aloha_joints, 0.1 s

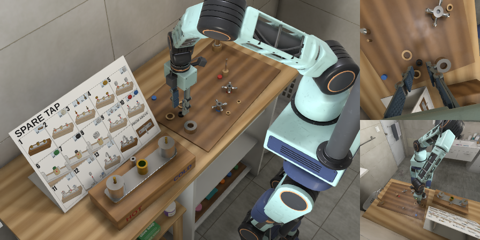R joints -52 53 -48 116 64 42 59, 448 99 65, 0 1 -100, -99 13 0, 37. Torso joints 445. Base. Camera -144 858 1126, 40 -51 -76, -79 -61 -1
[-0.902, 0.930, -0.833, 2.033, 1.122, 0.732, 1.031, 0.27, 0.445, 0.000, 0.000, 0.000]

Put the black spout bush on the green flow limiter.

[-0.901, 0.937, -0.825, 2.033, 1.131, 0.718, 1.030, 0.27, 0.445, 0.000, 0.000, 0.000]
